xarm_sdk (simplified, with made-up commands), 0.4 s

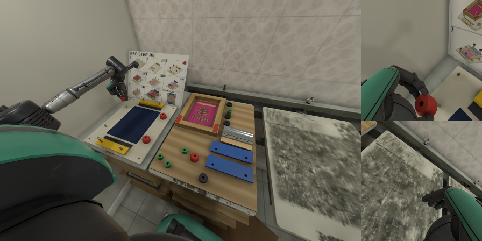R 448 -328 957, 1 -2 -100, 100 -1 1, 96, tips 15 -12 123, 21 106 124, 4 106 125, -13 107 122, -28 104 102. L 457 663 904, 0 -1 -100, -11 -99 1, 30, tips 15 -24 124, 24 -69 125, 6 -69 125, -10 -43 56, -22 -42 51. Base. Head 30 38. Camera 120 71 1286, 60 38 -71, 49 -87 -5
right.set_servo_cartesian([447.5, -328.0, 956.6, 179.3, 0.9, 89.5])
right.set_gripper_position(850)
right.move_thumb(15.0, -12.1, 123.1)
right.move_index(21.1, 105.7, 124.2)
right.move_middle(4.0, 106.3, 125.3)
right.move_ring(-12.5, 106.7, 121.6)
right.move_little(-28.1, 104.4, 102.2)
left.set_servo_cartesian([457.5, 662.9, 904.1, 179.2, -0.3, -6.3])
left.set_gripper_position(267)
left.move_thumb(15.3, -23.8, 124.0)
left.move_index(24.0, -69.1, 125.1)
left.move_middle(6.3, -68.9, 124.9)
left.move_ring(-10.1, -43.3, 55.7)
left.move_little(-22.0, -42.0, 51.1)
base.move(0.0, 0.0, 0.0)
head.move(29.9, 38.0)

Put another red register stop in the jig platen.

right.set_servo_cartesian([447.5, -327.9, 956.5, 179.3, 0.9, 89.6])
right.move_thumb(14.9, -12.0, 123.1)
left.set_servo_cartesian([456.6, 678.9, 856.5, 179.7, 0.3, -1.6])
left.set_gripper_position(137)
left.move_thumb(16.4, -39.9, 119.9)
left.move_index(22.7, -60.5, 123.1)
left.move_middle(6.2, -60.3, 121.9)
left.move_ring(-10.2, -43.5, 55.4)
left.move_little(-21.2, -41.1, 50.8)
base.move(0.1, 0.1, 0.0)
